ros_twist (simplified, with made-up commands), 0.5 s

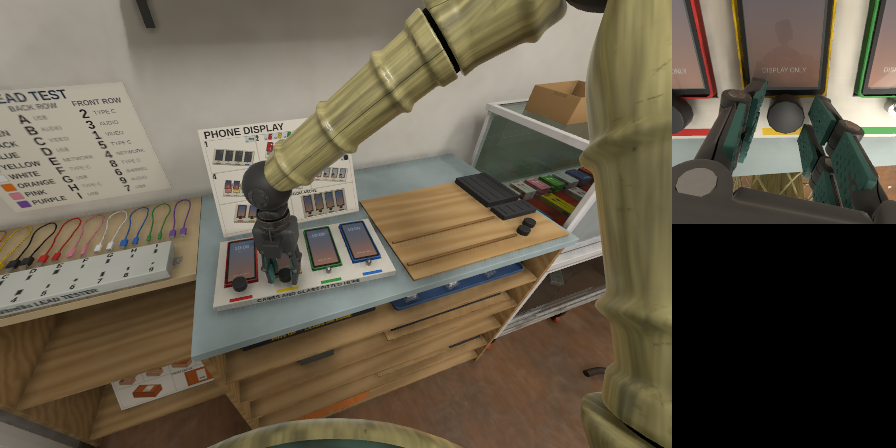R 541 124 903, 0 0 -100, -6 -100 0, 41. Base. Camera 135 0 1390, 76 0 -65, 1 -100 0

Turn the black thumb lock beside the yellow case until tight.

twist: {linear: {x: 0.000, y: -0.001, z: 0.001}, angular: {x: 0.00, y: 0.00, z: 2.06}}
gripper: {position: 0.041}
cmd_vel: {linear: {x: 0.000, y: 0.000}, angular: {z: 0.000}}
